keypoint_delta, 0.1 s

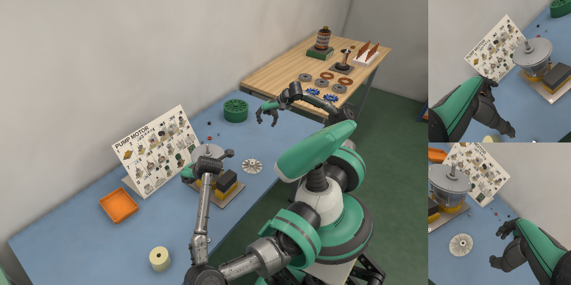R 227 794 1029, 0 100 0, -86 0 52, 47, tips 15 16 124, 24 78 126, 6 78 125, -10 40 66, -21 39 59. L -86 795 661, 1 100 0, 63 -1 -78, 71, tips 15 11 123, 17 -106 124, 6 -45 79, -10 -41 66, -21 -39 59. Base. Camera 1056, -2 66 75, 100 3 0

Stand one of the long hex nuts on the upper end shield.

Rt500500500i500500500m500500500r500500499l500500500 L500500500497500504503500497t500501500i498501500m501501496r500500499l500500500 B500500500
